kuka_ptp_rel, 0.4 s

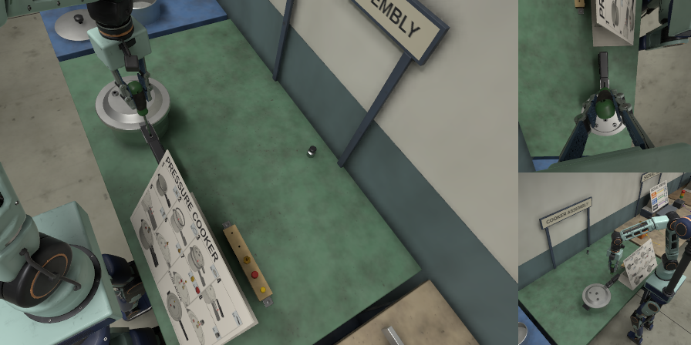R joints -41 10 8 106 -1 64 125, 316 313 1165, 0 0 -100, -97 -23 0, 30. Torso joints 443. Base. Camera 246 -271 1767, 32 39 -86, 86 -49 10

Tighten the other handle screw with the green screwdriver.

PTP_REL {A1 0.24, A2 -0.28, A3 -0.03, A4 0.16, A5 0.36, A6 -0.04, A7 0.20}
GRIP(21.0)
